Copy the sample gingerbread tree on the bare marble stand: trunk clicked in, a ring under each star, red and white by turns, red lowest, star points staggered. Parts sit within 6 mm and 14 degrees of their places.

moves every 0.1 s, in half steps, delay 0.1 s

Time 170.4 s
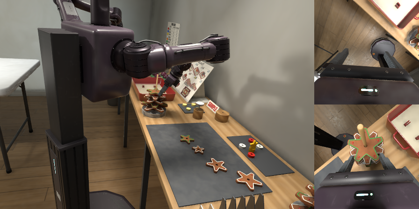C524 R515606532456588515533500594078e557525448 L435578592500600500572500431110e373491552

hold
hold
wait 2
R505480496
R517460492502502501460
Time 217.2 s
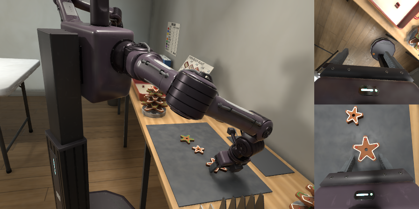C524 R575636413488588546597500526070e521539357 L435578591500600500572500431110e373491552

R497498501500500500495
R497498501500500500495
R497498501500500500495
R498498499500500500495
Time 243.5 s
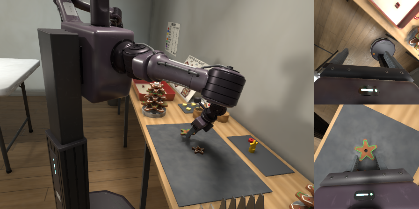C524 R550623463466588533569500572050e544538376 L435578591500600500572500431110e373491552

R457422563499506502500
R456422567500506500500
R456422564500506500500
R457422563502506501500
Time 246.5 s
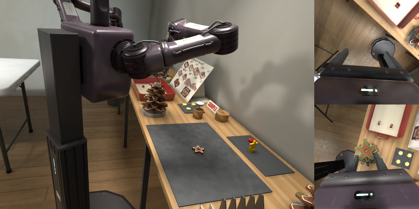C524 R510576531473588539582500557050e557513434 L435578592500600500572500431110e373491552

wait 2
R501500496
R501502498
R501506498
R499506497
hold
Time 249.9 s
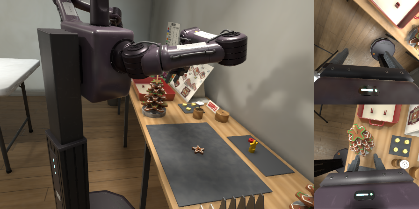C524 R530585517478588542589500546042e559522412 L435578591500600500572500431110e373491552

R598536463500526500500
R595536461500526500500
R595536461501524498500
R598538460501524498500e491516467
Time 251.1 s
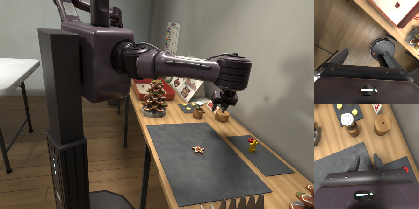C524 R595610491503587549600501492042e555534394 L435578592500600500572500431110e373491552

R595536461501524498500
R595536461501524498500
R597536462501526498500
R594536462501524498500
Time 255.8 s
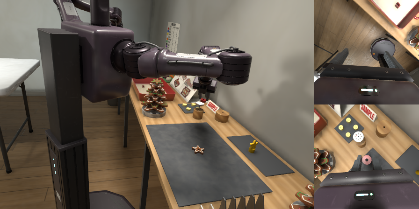C524 R566595508522587545590500457029e558527405 L435578592500600500572500431110e373491552

R406460542
R406458542
R407458540
R405458539e488452589
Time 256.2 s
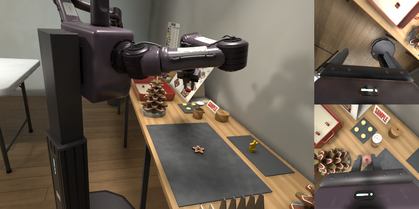C524 R546586518522587545590500457029e559520422 L435578592500600500572500431110e373491552

R404458541e473430588
R406458542e458414583
R407460540e448422579
R408460539e441430571
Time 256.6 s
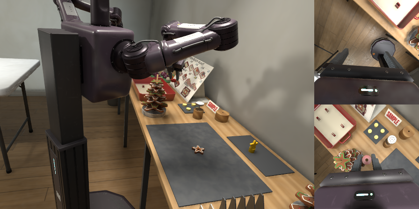C524 R525577528522587545590500457029e551503441 L435578592500600500572500431110e373491552

R420472532e447450563
R439488526e461474553
R461506517
R481516506
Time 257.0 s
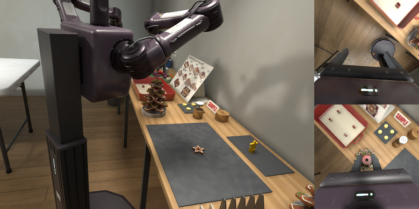C524 R509573536522587545590499457029e542496452 L435578592500600500572500431110e373491552

R494512498
hold
hold
hold
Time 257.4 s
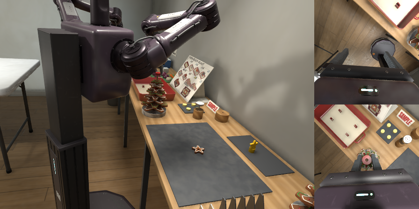C524 R508575537522587545590500457029e542497454 L435578592500600500572500431110e373491552

R499500497
hold
hold
R502500494
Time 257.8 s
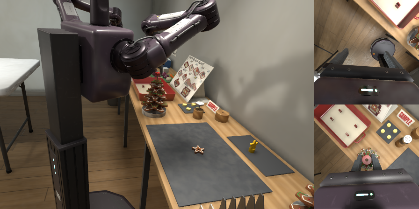C524 R508575537522587545590500457029e542497454 L435578592500600500572500431110e373491552

R502500494
hold
hold
hold
hold
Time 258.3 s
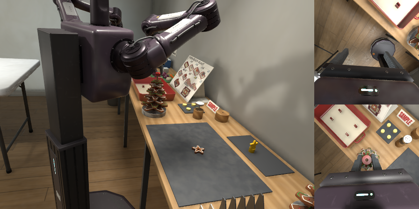C524 R508575537521587545590500457029e542497453 L435578592500600500572500431110e373491552

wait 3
R501498496
hold
hold
R498500496
R498502496
R498506496
R499506497
R499504497
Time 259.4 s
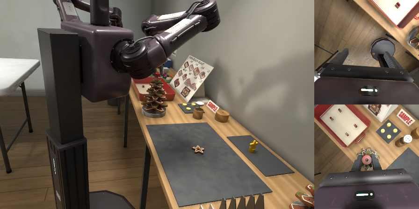C524 R508576537522587545590500457029e542497454 L435578592500600500572500431110e373491552

hold
hold
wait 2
R498504499
R498514499
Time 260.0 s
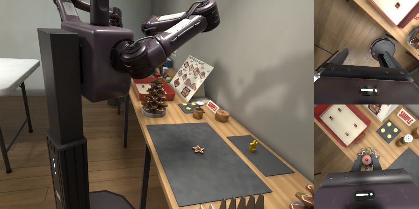C524 R508577537522587545590500457029e542497454 L435578592500600500572500431110e373491552

R498528499
R498536496
R499536497
R499528497500500500513
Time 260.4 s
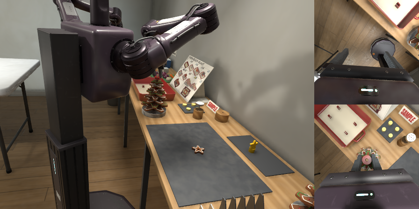C524 R508584537522587545590500457029e543501457 L435578592500600500572500431110e373491552

R499514497
R499512494
hold
hold
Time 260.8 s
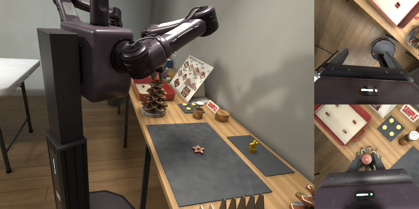C524 R507587537522587545590500457042e543502458 L435578592500600500572500431110e373491552

hold
hold
hold
R492490480
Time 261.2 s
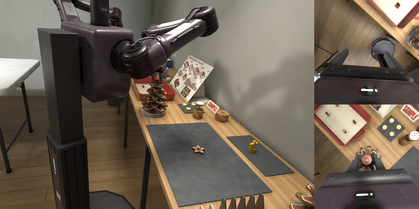C524 R507587537522587545590500457042e543502458 L435578592500600500572500431110e373491552

R487480459502500501511
R491468438502498501500
R505468426500496500500
R542492439498494499500e535506424
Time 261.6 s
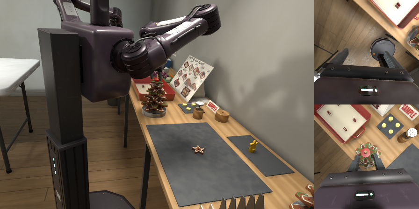C524 R506582527521586546591500458042e546499449 L435578592500600500572500431110e373491552

R580522461498492499500e548532412
R596536466499490502500e551550401
R594540458499490502500
R583540443500490500500
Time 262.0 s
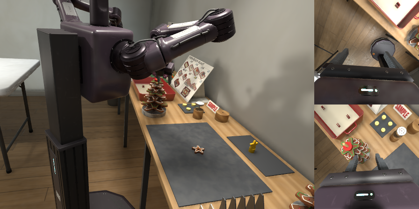C524 R522586518518587546593500464053e556508427 L435578592500600500572500431110e373491552

R572538431500490500500
R563538422500490500500
R559540417498490499500
R559540417498492499500
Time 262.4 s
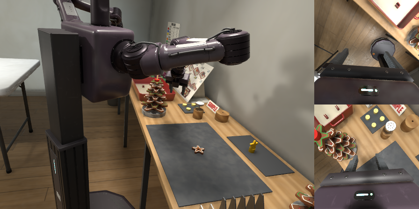C524 R538595502514587547596500471053e556523399 L435578592500600500572500431110e373491552

R559540417500492500500
R557540418500490500500
R556540415498490499500
R554542414498490499500
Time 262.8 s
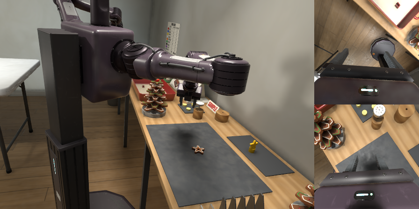C524 R550605484510587548598500478053e543537375 L435578592500600500572500431110e373491552

R550542413498490499500e432548434
R538542410498490499500e429546441
R526544406498490499500e426540449
R512546401497490501500e424532455
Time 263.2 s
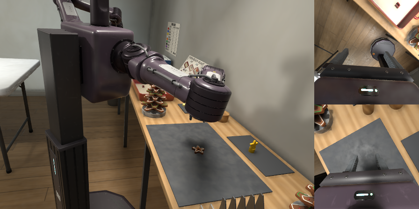C524 R560614464507588548599500486053e526547361 L435578592500600500572500431110e373491552

R501544403497490501500e423524460
R494548411500490500500e429514468
R492550424500492500500e444508479
R494548452498496499500e472502491
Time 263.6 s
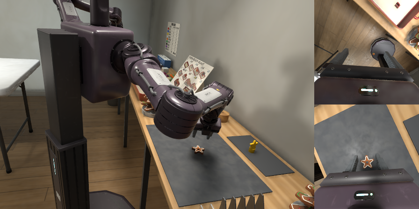C524 R560625444503588548600500493053e510551354 L435578591500600500572500431110e373491552

R498542479e496502499
R500526493e504498501
R499508497e504496501
Re502500501
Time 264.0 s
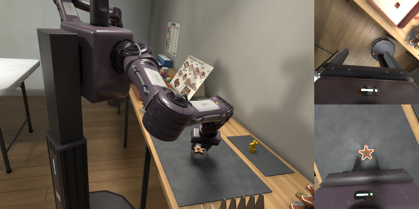C524 R559632440503588547600500494053e509551354 L435578592500600500572500431110e373491552

hold
hold
hold
hold
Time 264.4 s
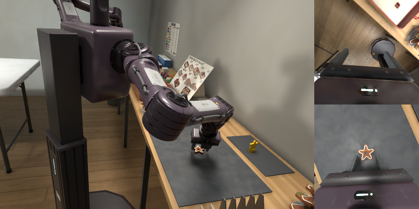C524 R559632440503588547600500494053e509551354 L435578592500600500572500431110e373491552

R498500503
hold
R497498501
hold
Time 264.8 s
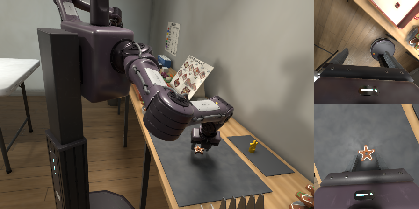C524 R559632440503588547600500494053e510551354 L435578592500600500572500431110e373491552

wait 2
R498504499
R498508496
R498510496
R499508497
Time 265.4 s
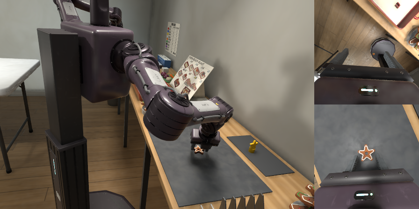C524 R559634440503588547600500494053e510551354 L435578592500600500572500431110e373491552

R498508499
R498510499
R498508499
hold
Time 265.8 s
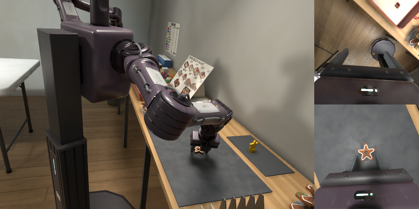C524 R559636440503588547600500494053e510551354 L435578592500600500572500431110e373491552

hold
R498498499500500500495
hold
hold
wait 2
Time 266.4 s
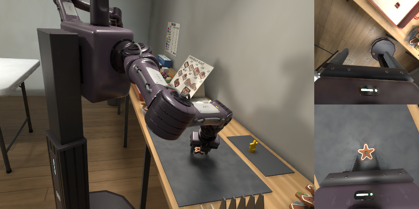C524 R559636440503588547600500494048e510551354 L435578592500600500572500431110e373491552

R498500499500500500495
hold
R498498499500500500495
hold
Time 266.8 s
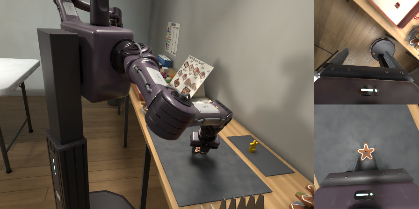C524 R559636440503588547600500494040e511551354 L435578592500600500572500431110e373491552

R498498499500500500495
hold
R498500499500500500495
R498498499
R498482499
R497462501e491502496
R494444513e496506499
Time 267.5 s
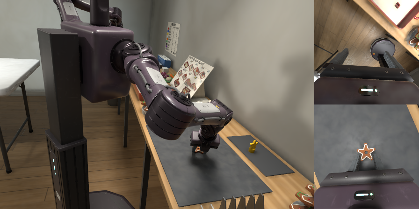C524 R559634440503588547600500494040e509551354 L435578592500600500572500431110e373491552

R492428529e508504503
R490424549500498500500e532494510
R486428566e552492519
R482432575
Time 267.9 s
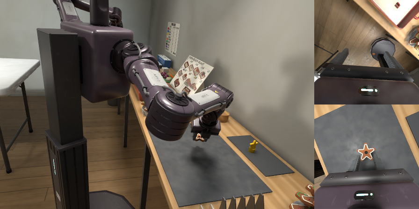C524 R558619448503588547600500495040e515551356 L435578591500600500572500431110e373491552

R483432578
R481432577
R482430575
R482430575501498498500
